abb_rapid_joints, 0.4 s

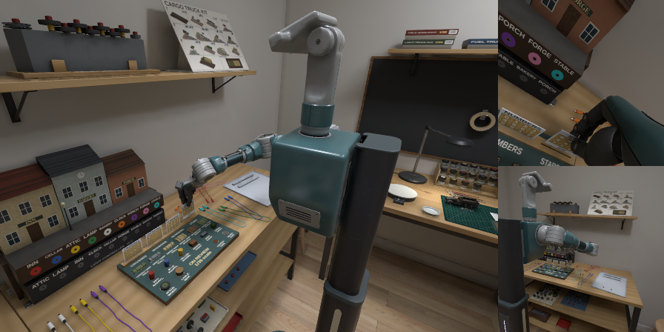R joints 68 32 -88 105 29 -83 83, 564 -39 110, 5 -6 -100, 99 -12 5, 0, tips 15 40 124, 24 51 126, 6 53 125, -10 42 58, -22 41 53. Torso joints 744. Base. Camera -114 581 680, 48 -78 -40, -85 -53 2
MoveAbsJ [67.6,31.8,-87.6,104.8,28.7,-83.1,83.2], vmax, fine, tool0;
g_MoveTo 0.0;
Set_thumb [15.3,39.9,124.4];
Set_index [24.3,51.0,125.6];
Set_middle [6.4,53.5,125.3];
Set_ring [-9.7,42.0,57.8];
Set_little [-21.6,40.6,52.8];
Set_torso [744.3];
Set_base [0.0,0.0,0.0];

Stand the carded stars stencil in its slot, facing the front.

MoveAbsJ [67.2,31.9,-87.7,104.6,28.3,-82.5,83.2], vmax, fine, tool0;
g_MoveTo 0.4;
Set_thumb [16.1,47.5,121.8];
Set_index [22.9,46.3,123.9];
Set_middle [6.1,50.7,124.0];
Set_ring [-9.8,41.7,58.0];
Set_little [-21.3,40.7,52.8];
Set_base [0.1,-0.2,0.0];
